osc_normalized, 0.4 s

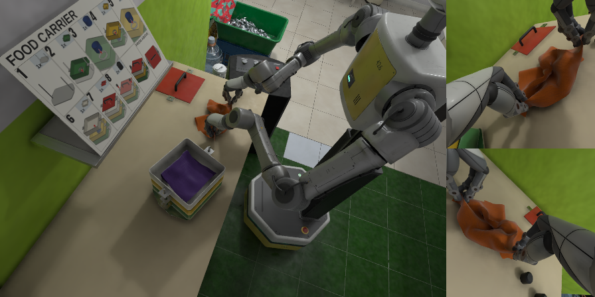R 520 -205 873, 1 0 -100, 100 -2 1, 0, tips 16 39 136, 26 51 135, 7 55 137, -11 51 132. L 577 -14 859, 0 -1 -100, -86 51 -1, 0, tips 16 -38 135, 24 -53 135, 6 -55 136, -11 -51 131. Base. Camera 612 706 1817, -7 -55 -83, -99 -8 14

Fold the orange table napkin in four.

[-0.002, 0.000, 0.001, 0.000, 0.000, 0.000, 1.00, 0.000, 0.000, 0.006, 0.000, 0.000, 0.000, 0.000, 0.000, 0.000, 0.000, 0.000, 0.000, -0.007, 0.000, 0.076, 0.000, 0.000, 0.000, 1.00, 0.001, 0.000, 0.000, 0.000, 0.000, 0.000, 0.000, 0.000, 0.000, 0.000, 0.000, 0.000, 0.000, 0.000, 0.000]
